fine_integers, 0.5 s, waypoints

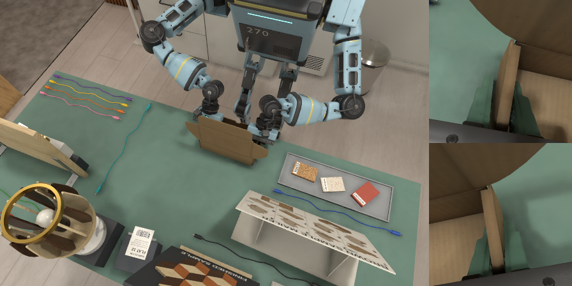R 564 -117 887, 61 0 -80, 0 -100 0, 9. L 564 104 887, 61 -1 -79, 0 -100 0, 18. Base. Camera 1051 191 1913, -41 -22 -88, -38 92 -6
56438,-11677,88681,29758,34,10026,936,56408,10354,88678,29677,-34,10133,1769,0,0,0

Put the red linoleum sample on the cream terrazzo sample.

56382,-11668,88482,29700,110,10173,798,53969,11937,95557,29771,-341,9910,4309,-3,-2,0
